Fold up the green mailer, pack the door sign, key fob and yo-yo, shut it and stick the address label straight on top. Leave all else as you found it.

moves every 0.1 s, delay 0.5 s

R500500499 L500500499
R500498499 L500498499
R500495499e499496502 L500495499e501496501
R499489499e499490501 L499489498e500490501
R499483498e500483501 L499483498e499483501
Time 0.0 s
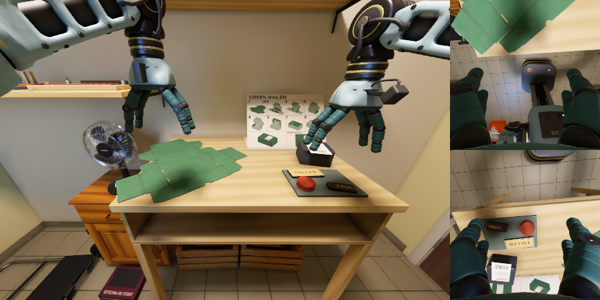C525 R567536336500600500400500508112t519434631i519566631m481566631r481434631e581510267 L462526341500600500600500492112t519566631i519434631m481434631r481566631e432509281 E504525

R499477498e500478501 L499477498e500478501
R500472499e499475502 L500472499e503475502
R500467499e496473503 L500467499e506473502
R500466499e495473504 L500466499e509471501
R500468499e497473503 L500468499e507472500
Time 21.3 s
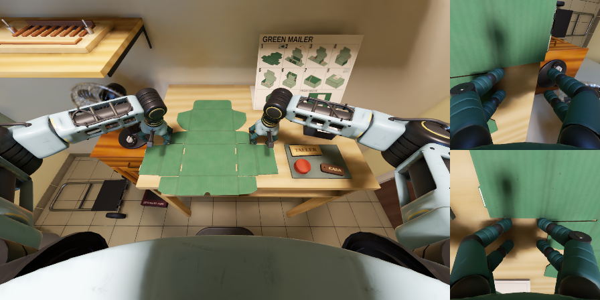C558 R537633347500598518400500500034t518475631i519524631m481525631r481475631e599569294 L427630347466593516406467495059t519538631i519464631m481462631r481538631e391566287 E500558

Rt501497501 B462500500
Li500481499 B456500500
Ri500506502 B460500500
Rt501499500i500507502 B474500500
Rt500501500i500509502 Li500489499
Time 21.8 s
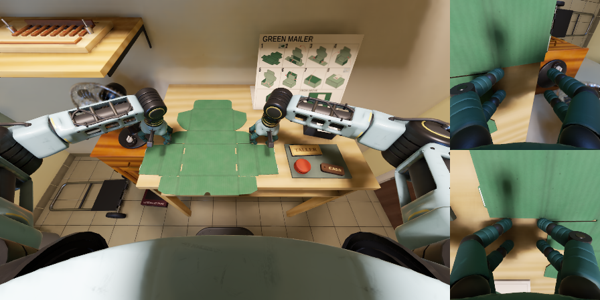C558 R537633347500599517400500500033t518475631i519524630m481525631r481475631e599568290 L428630346467593516406467495059t519538631i519463631m481462631r481538631e391566282 E500558

Rt500502499i500510502 L501505507499500501500i500491499
Ri500512502 Li500492500
Li500492500
Rt499501500i500514502 Li500492501
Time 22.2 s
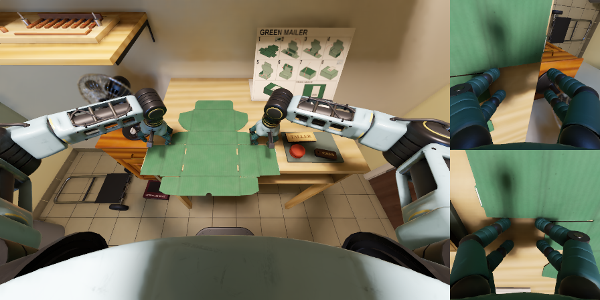C558 R537633348500598518400500500033t519472632i519521630m481525631r481475631e599569295 L427630348467593517406467494066t519538631i519456631m481462631r481538631e390567288 E500558

Ri500515503 Li500492501
Ri500516503 Li500493501
Li500494500
Ri500517503 Li500494500
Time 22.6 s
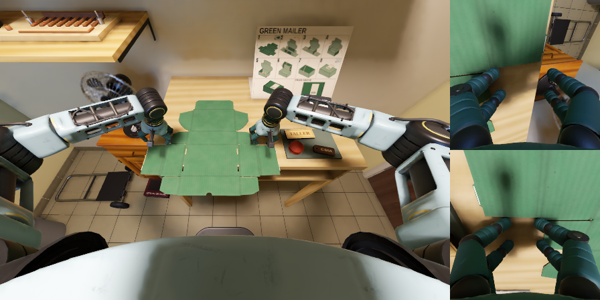C558 R537634347500599517400500500030t519474631i519520630m481525631r481475631e598569294 L427630347467593516406467495064t519538631i519458631m481462631r481538631e390566287 E500558

Ri500518503 L498504500i500495500
Ri500519502
Li500496500
Ri500520502
R499499500500500500500i500520502 L499499500500500500500i500497500
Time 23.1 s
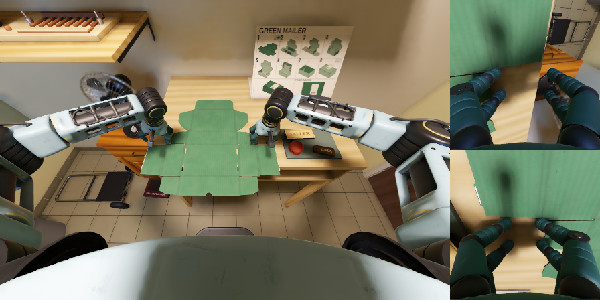C558 R537633347500599517400500500031t518475631i519522630m481525631r481475631e598569294 L427630347467593516406467495063t519538631i519459631m481462631r481538631e390566287 E500558

R499494500i500521502e500495500 L499495500e500495500
R498487500e499488501 L499487500e501487501
R498478499e499480501 L500478499i500495501e501480501
R500470498i500501500e499474501 L500470498i500499500e500475501
R501469498i500488499e500473501 L501469498i500504500e500474500
R501472498i500485499e499475501 L501472499e501475501
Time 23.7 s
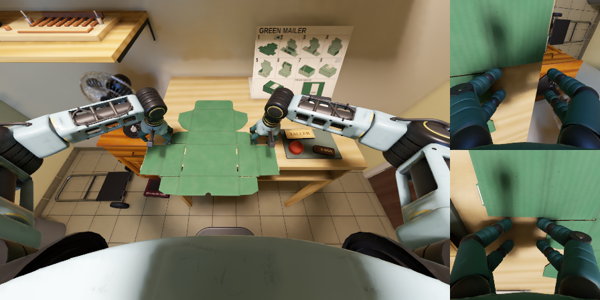C558 R538633347500599517400500500037t518475631i519528631m481525631r481475631e599568293 L427630347467593516406467495060t519538631i519462631m481462631r481538631e390566286 E500558

R500474499i500488499e499476501 L500474499e501476501
R500476499e499477501 L500476500e501477501
R500478499e499478501 L500478499e501478501
R500479499e499479501 L500478499e501479501
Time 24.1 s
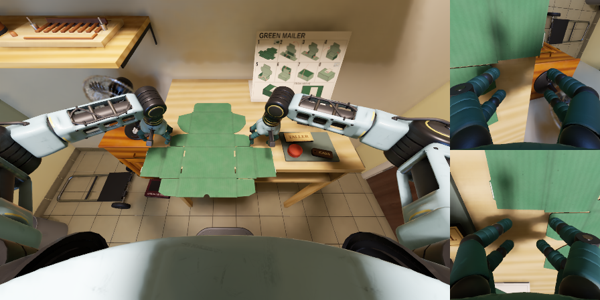C558 R537632347500599517400500500047t518475631i519538632m481525631r481475631e599568293 L428628347467593516406467495064t519538631i519458632m481462631r481538631e390566286 E500558

R500479499e498480501 L500478499e501479501
R500477499e498479501 L500477499e501478501
R500477499e499478500 L500477499e501477501
R501476499e499476500 L500477499e501477501
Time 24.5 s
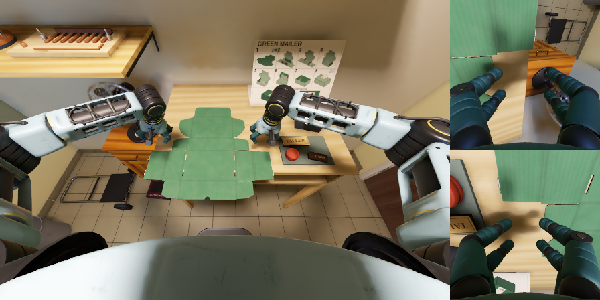C558 R537631347500599517400500500036t518475631i519527631m481525631r481475631e599567293 L428628347467593516406467495061t519538631i519461631m481462631r481538631e390565286 E500558

R501476499e499475501 L500475499e501476501
R501477499e499477501 L501477499e501477501
R500481499e498479501 L501480498e501479501
R500487499e498484501 L500487499e502483501
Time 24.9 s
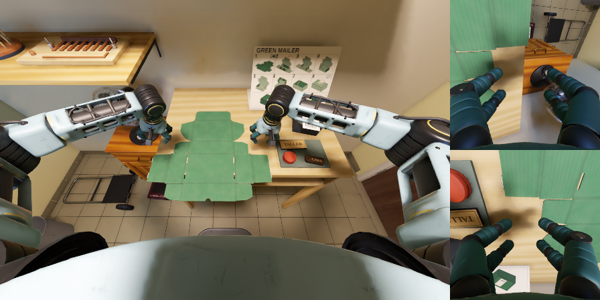C558 R537631347500599517400500500035t518475631i519526631m481525631r481475631e599568293 L428628347467593516406467495061t519538631i519461631m481462631r481538631e390565286 E500558

hold
L500498499
hold
hold
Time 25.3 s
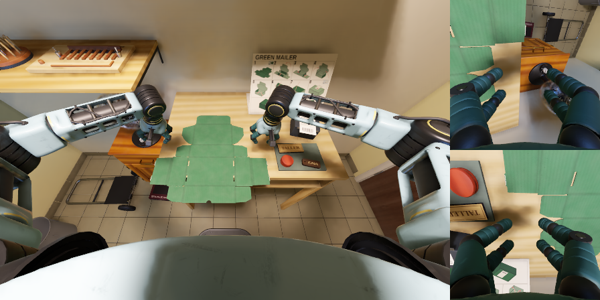C558 R537632347500599517400500500035t518475631i519526631m481525631r481475631e599568293 L428628347467593516406467495061t519538631i519461631m481462631r481538631e390565286 E500558

R500505504499506511500t500491500i500507500m500508500r500492500 L510508483499501492500t500508500i500492500m500491500r500509500
R500513509498512522500t500487500i500512500m500513500r500487500 L519517468497502483500t500520500i500480500m500479500r500521500
R500518515497516531500 L528525456496503478500t500524500i500476500m500476500r500524500
R500520517498516534500 L533527452496503478500
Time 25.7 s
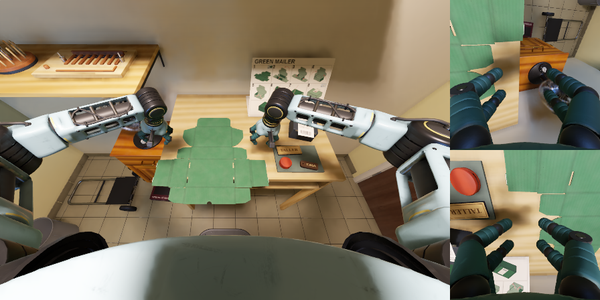C558 R537633347500599517400500500035t518475631i519526631m481525631r481475631e599568293 L428630347467593516406467495061t519538631i519461631m481462631r481538631e391566286 E500558

R500521520500515535500 L536528452496502481500i500490499m500490499r500510499
R500522522501513535500 L539529452495502485500
R501523523503511535500 L543530452494501490500
R501523524505509535500 L548532451494501494500
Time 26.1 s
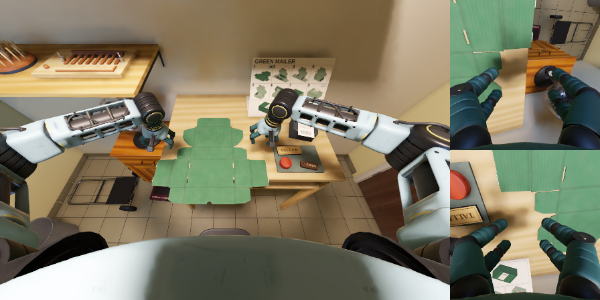C558 R537637349483597515402482510055t518464631i519535631m481535631r481465631e602571289 L433635339480597514402480497092t519555632i519447632m481447632r481553632e387568281 E500558

R501525527509507536500 L554533449494500497500
R501526530512507537500 L558533448494500499500e531529521
R501525529513507534500 L557532451494500499500
R499522523512506528500 L551529457495500500500
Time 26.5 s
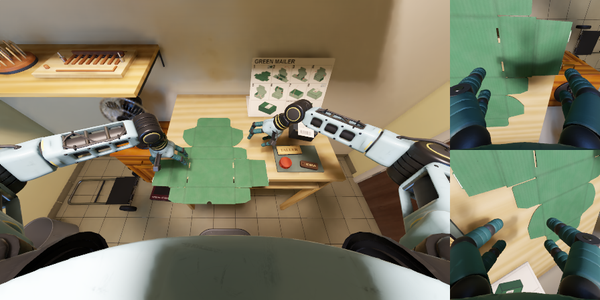C558 R535644357450584519419446524060t518462631i519538631m481538631r481462631e604579284 L445644324498599510400498500110t519563631i519437631m481438631r481563631e385572277 E500558

R496517514509505518500 L538525468
R493511507506503510500 L525520478498500499500
R491506503503502505500 L514516487499500499500
R491504501 L507512492
